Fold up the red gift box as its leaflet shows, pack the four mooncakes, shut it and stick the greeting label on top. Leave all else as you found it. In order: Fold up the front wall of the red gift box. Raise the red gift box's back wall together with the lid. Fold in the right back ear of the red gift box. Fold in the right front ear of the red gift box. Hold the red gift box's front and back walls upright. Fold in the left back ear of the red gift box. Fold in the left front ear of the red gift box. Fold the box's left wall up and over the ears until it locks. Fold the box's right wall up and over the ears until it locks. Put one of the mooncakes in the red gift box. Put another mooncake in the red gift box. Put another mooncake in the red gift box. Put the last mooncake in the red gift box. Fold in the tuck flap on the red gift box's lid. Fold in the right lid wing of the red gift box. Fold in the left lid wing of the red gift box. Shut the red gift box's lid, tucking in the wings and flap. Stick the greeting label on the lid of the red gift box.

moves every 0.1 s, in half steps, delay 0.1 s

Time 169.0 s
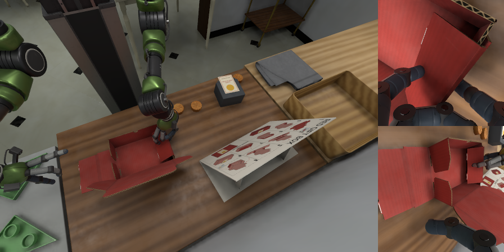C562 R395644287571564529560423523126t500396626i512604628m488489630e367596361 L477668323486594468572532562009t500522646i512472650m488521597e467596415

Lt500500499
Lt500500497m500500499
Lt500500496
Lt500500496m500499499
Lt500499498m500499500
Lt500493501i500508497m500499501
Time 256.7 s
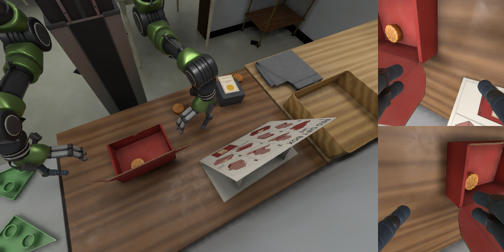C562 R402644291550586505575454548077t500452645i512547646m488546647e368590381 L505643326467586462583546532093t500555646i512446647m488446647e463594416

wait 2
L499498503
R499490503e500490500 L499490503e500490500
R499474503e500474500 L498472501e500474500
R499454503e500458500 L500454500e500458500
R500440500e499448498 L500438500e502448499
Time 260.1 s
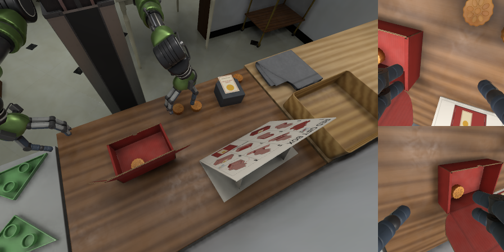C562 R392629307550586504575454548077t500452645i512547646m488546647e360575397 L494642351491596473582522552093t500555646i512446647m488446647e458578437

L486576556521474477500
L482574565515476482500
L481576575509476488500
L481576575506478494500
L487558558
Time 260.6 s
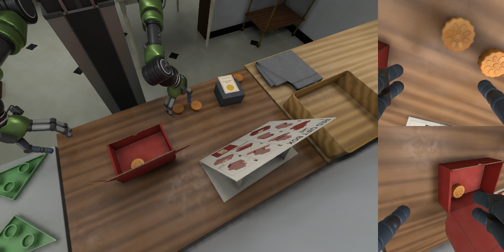C562 R393629306550586504575454548077t500452645i512547646m488546647e360575396 L492658361510599487573502568093t500555646i512446647m488446647e463578438

hold
L496512514500496500500
hold
hold
hold
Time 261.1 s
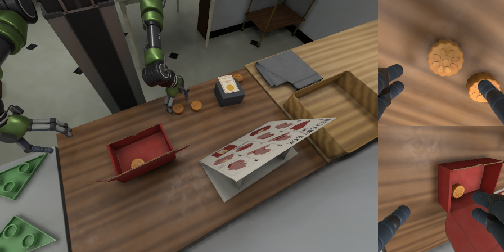C562 R393629306550586504575454548077t500452645i512547646m488546647e360575396 L490665368512599489569500573093t500555646i512446647m488446647e463577441

L500518500t500496500i500503500m500503500
L502536499i500504500
L503552498t500496500i500504500m500504500
L502556499t500496500i500504500m500504500
L502556499t500496500i500505500m500504500
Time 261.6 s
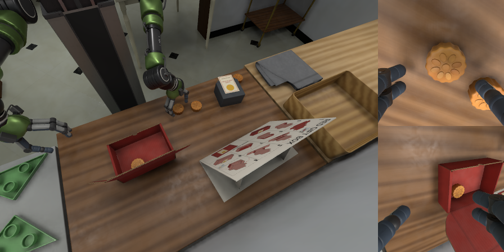C562 R393629306550586504575454548077t500452645i512547646m488546647e360575396 L490670368512599489568500573085t500551646i512449647m488449647e464578439

L501554502t500496500m500504500
L499540503t500495500i500505500m500504500
Lt500495500i500505500m500504500
Lt500495500i500505500m500504500
Lt500495500i500506501m500504500
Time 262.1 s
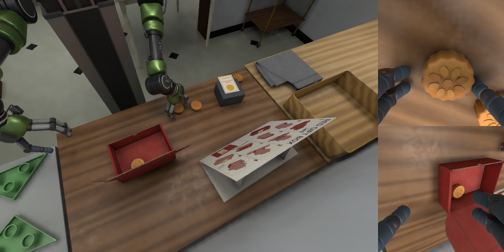C562 R393629306550586504575454548077t500452645i512547646m488546647e360575396 L490678368511599488569501573073t500544646i512455646m488455647e464579435

Lt500495500m500504500
Lt500495500m500504500
Lt500495500m500505500
Lt500495500m500505500
Lt500495500m500505500
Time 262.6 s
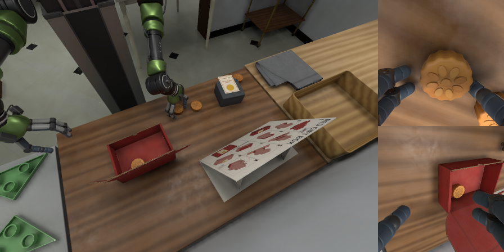C562 R393629306550586504575454548077t500452645i512547646m488546647e360575396 L490678368511599488568501573064t500539646i512455646m488461647e464579435

Lt500495500i500501501m500505500
Lt500495500m500505500
Lt500495500m500506500
Lt500495500m500506500
L501504502t500495500m500506500
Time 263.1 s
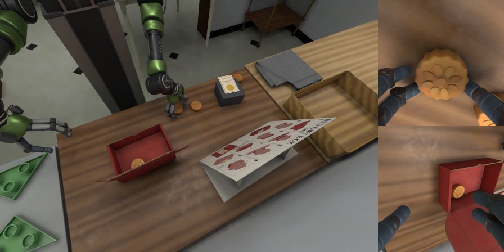C562 R393629306550586504575454548077t500452645i512547646m488546647e360575396 L490678368511599488568501573055t500534646i512455646m488468647e464579435

L501492502t500494499i500501500m500506499
L501478502t500494499m500506499
L501464502t500499500m500501500
L498454501t500496499i500504500m500504499
L498452501t500491498i500508500m500507498
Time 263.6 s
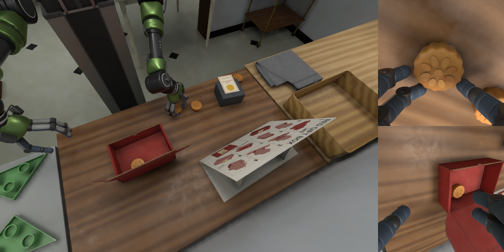C562 R393629306550586504575454548077t500452645i512547646m488546647e360575396 L490675368512599489568500573046t500528645i512455646m488475647e464579436

L499454503t500488497i500511500m500510498
L501466502t500497501i500505500m500503501
L500480500t500500502i500505500m500502502
Lt500499502i500505500m500502501
Lt500497501m500504500
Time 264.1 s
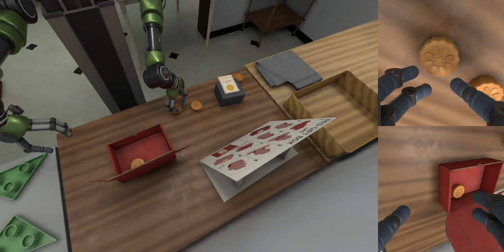C562 R393629306550586504575454548077t500452645i512547646m488546647e360575396 L490668368512599489568500573030t500520645i512465646m488482647e463577440

Lt500496500i500505500m500505500
Lt500495500i500505500m500505500
Lt500495500i500505500m500505500
Lt500495500i500505500m500505500
Lt500495500i500505500m500505500
